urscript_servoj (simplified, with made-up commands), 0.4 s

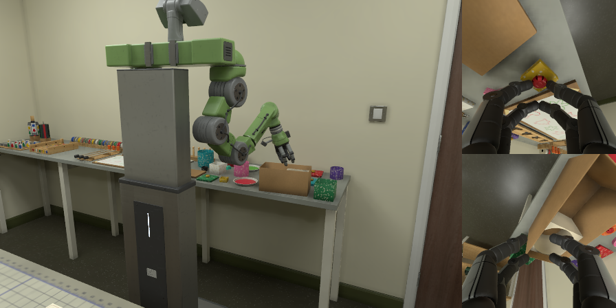R joints 12 -37 76 85 112 138 74, 435 -336 175, 21 -31 -93, 82 58 0, 35, tips 18 -26 146, 18 25 147, -18 25 147, -18 -25 147. L joints 35 5 27 77 138 107 76, 490 527 48, 21 32 -93, -83 56 0, 20, tips 18 18 146, 18 -18 145, -18 -7 142, -18 7 142. Torso joints 739. Base. Camera -1003 -755 544, 87 44 -22, 45 -89 0
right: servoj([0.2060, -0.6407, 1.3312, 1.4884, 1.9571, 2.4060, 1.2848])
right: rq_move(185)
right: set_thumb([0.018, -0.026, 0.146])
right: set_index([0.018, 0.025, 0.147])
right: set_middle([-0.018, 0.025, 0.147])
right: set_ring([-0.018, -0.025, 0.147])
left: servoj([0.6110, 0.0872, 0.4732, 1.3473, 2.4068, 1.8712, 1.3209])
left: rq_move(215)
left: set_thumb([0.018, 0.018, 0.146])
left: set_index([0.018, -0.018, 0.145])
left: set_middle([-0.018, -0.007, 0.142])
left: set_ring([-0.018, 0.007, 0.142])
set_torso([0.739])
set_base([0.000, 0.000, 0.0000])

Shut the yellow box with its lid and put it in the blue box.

right: rq_move(184)
right: set_thumb([0.018, -0.026, 0.147])
left: servoj([0.4711, -0.0404, 0.5816, 1.4808, 2.2496, 2.0704, 1.3326])
left: rq_move(245)
left: set_thumb([0.018, 0.004, 0.140])
left: set_index([0.018, 0.002, 0.138])
left: set_middle([-0.018, 0.001, 0.138])
left: set_ring([-0.018, -0.001, 0.138])
set_base([0.000, 0.000, 0.0001])
